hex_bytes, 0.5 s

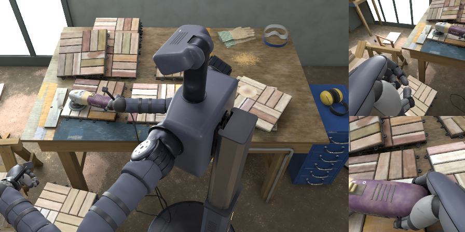R -339 1309 1224, -65 74 18, 40 14 90, 39, tips 14 11 127, 20 72 125, 3 58 126, -12 58 122, -28 60 109. L -487 1056 633, 35 88 31, 66 0 -75, 0, tips 18 -37 106, 19 -56 108, 6 -44 74, -10 -40 66, -21 -39 60. Base. Camera 1380, 0 75 66, 100 -1 0

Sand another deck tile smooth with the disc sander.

4E591F4DA78381C8B0C00800800800800800800800800800800800800800800800800800800800800800FFF800800800800800800800800800800800800800800800800800800
